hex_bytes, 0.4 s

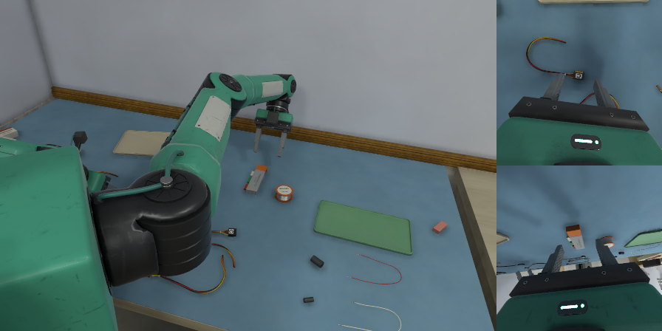R 84 594 943, -18 77 -61, 96 0 -28, 64. L -353 609 751, 20 77 61, 95 1 -32, 60. Camera 657, 2 57 82, 100 -4 0

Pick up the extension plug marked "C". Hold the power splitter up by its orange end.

7E28048058008008006B08007FF80080080080074C
